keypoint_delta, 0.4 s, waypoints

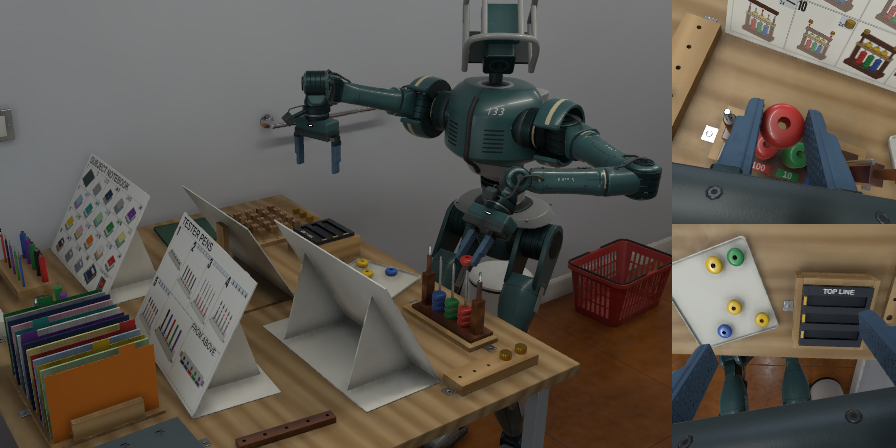R -51 688 2059, 1 100 0, -76 0 65, 110. L 292 801 1729, -54 70 -46, -65 -1 76, 32. Base. Camera 994, 0 38 92, 100 1 0

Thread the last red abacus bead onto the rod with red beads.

R500500500 L500504499506501493496501506 B500500500
